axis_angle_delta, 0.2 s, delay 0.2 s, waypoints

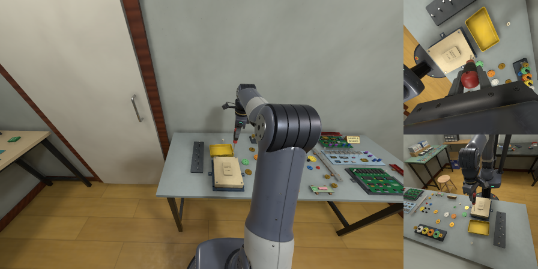R 581 -25 1052, 1 0 -100, 98 -21 1, 31. Base. Camera 27 155 1505, 77 1 -64, 2 -100 0

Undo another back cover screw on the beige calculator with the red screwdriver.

position: 0.0 2.0 0.0; rotation: 0.01 0.00 -1.00 48.1; gripper: 2.2
base: 0.0 0.0 0.0
